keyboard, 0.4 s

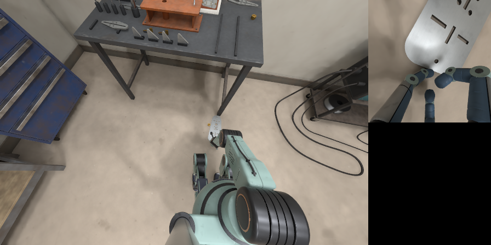R 304 1227 271, 18 96 21, 97 -13 -23, 11, tips 0 2 146, 17 9 108, -16 10 108. Base. Camera 1242, 0 93 37, 100 0 0

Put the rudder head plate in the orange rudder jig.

> d1 r9 w5 thumb 0 -1 0
